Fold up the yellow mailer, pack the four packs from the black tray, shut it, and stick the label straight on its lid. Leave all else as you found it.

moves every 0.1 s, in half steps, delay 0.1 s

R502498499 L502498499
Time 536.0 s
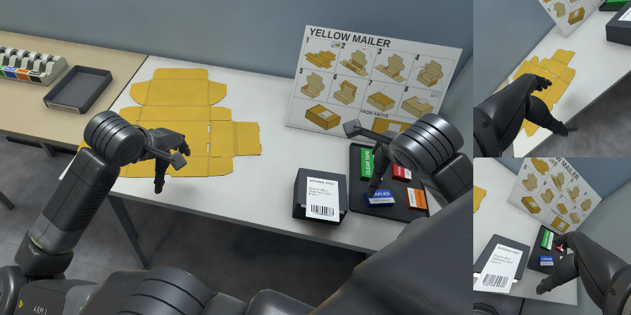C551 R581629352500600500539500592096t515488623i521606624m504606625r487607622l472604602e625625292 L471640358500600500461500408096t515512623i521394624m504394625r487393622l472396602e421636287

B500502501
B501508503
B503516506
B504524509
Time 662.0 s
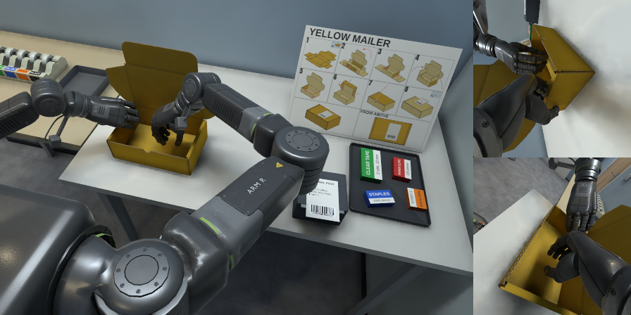C551 R461660399502600499403502523023t515528624i521566626m504566625r487566622l472568609e533605338 L427660416514578561403500523016t515468623i521437624m504436624r488436621l472438609e332637356

R517410490500510500500t500498501i500501500m500502500r500502500l500502500 L489426485467494506500t500505501i500496501m500496501r500496501l500492500
R532428481500518500500 L482436483464488505500t500504501
R546456473502526500500t500497500i500502500m500503500r500503500l500503500 L473454483464482503500t500503501i500498500m500498500l500498500
R554474468501532502500i500502500 L470466482464480503500i500498500r500499500
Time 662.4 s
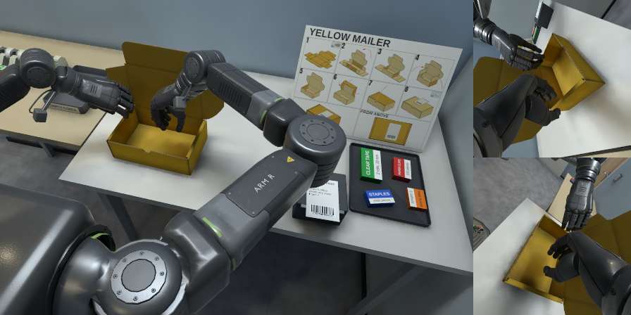C551 R465645397503600499405503530026t515526625i521567626m504567625r487568622l472570609e537596336 L424648413509590543402501518026t515474624i521433625m504432625r488432622l472429609e334630363

R556482465501534502500t500497500i500503500m500503500r500503500l500503500 L465472483464478503500t500501500m500499500r500499500l500499500
R556486465500536502500m500502500 L465474483467478502500t500501500
R558486467500536502500t500497500i500503500m500503500r500503500l500503500 L465476483468476502500i500499500m500499500r500499500
R557488469500538502500e538482440 L463476482470474503500
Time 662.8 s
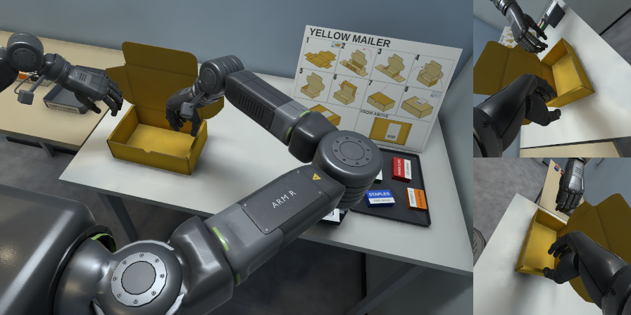C551 R476642391501600500414501551032t514523624i521570626m504570625r487571622l472573609e547593324 L418643409503597522400502503029t515475624i521431625m504431625r488431622l472428609e332626364

R559488472500540500500t501496500i500504500m500504500r500504500l500504500 L464478480473470501500
R556490475500540500500 L464482478477470500500
R553492478500540500500t500496500i500505500m500504500r500504500l500504500 L466484479482470499500t500501500l500499500
R550494482500540500500t500497500i500503500l500503500 L468486479486470498500
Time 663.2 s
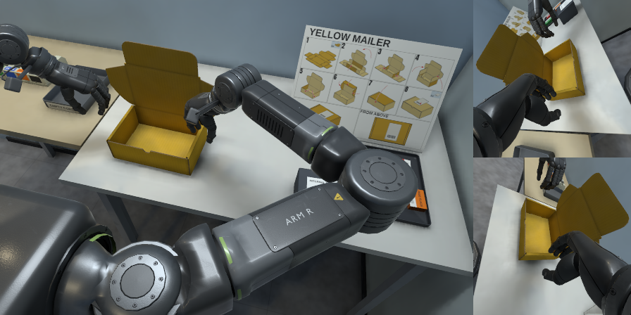C551 R487640386500600500430500572039t515520624i521574626m504574625r487575622l472577609e555591312 L411640405500600506401501484030t515475624i521431625m504431625r488430622l472428609e328623363

R549494486500542500500t500496500i500504500m500504500r500504500l500504500 L470488480492468500500
R549496488500542500500t500496500i500503500l500503500 L470490480496468501500
R546498489500542500500t500496500i500504500m500504500r500504500l500504500 L472490479498468500500
R544500490500540500500t500496500i500503500m500503500r500503500l500503500 L472492479498468500500
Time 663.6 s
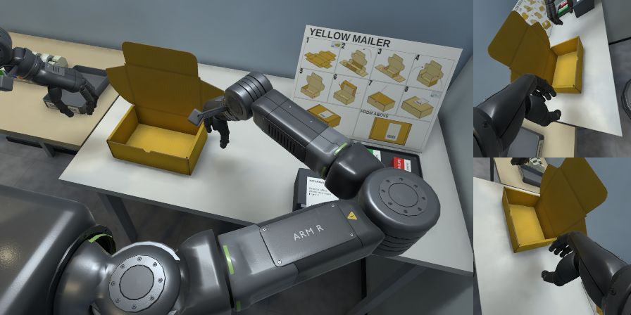C551 R496639384500600500452500588048t515515624i521578626m504578625r487579622l472581609e558590304 L405638401500600500407500464030t514476624i521431625m504431625r488430622l472427609e322621359

R543498492500540500500t500496500i500504500m500504500r500504500l500504500 L472492479500466500500
R543498492500540500500t500496500i500504500m500504500r500504500l500504500 L472492479500466500500
R543498492500542500500t500496500i500504500m500504500r500504500l500504500 L472492479500468500500
R543500492500542500500t500496500i500504500m500504500r500504500l500503500 L472492479500468500500
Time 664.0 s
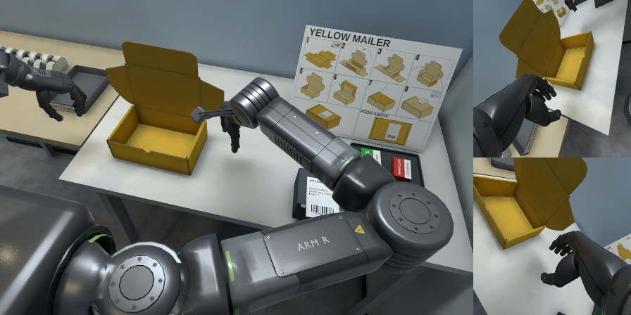C551 R505639383499600500478500597057t515511624i521583626m504583625r487583622l472586609e560590298 L400636397500600500417500444030t514476624i521431625m504431625r488430622l472427609e316620354

R541498492500538498500t500496500i500504500m500504500r501504500l500503500e504494483 L474494481500470502500
R537498493500534498500t500497500e503494486 L477494484500472500500
R526498494500526500500r500502500e502496490 L485494488500480500500
R513500497500514500500e501496496
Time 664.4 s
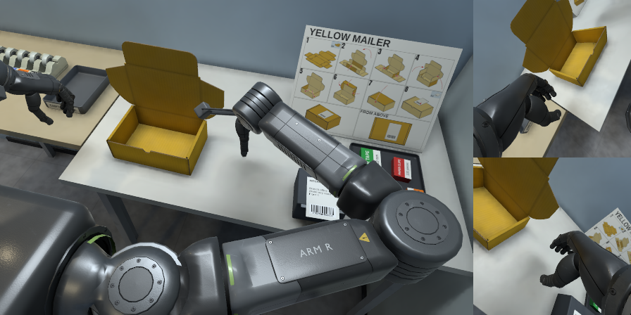C551 R512639382500600500502500600065t515507624i521587626m504587625r488588622l472590609e561590295 L395635394500600500429500429030t514476624i521431625m504431625r488430622l472427609e311617350

Re500498500
hold
R498498500
hold
